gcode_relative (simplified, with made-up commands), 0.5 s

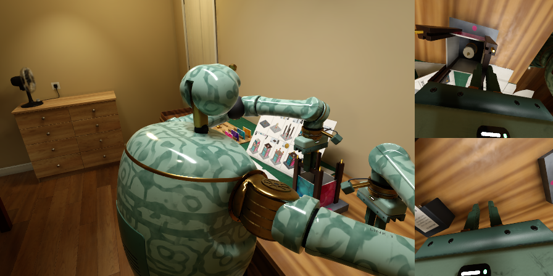R 402 -334 140, 0 0 -100, 51 86 0, 21. L 498 -73 187, 0 -1 -100, -98 19 0, 11. Base. Camera -254 -526 660, 53 75 -39, 80 -60 -6

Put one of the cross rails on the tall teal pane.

T2 G91 G1 X-0.5 Y-0.5 Z-38.4 A0.3 B-0.1 C0.0 S0.0
